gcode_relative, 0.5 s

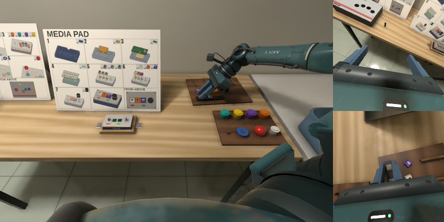R 486 -421 35, 24 54 -80, 91 -41 -1, 20. L 415 377 208, 74 -19 -64, -25 -97 -1, 110. Base. Head -29 45. Camera 100 -39 457, 62 -34 -71, -48 -88 0

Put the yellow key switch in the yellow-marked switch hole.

T1 G91 G1 X0.0 Y0.0 Z0.0 A0.0 B0.0 C0.0 S0.0
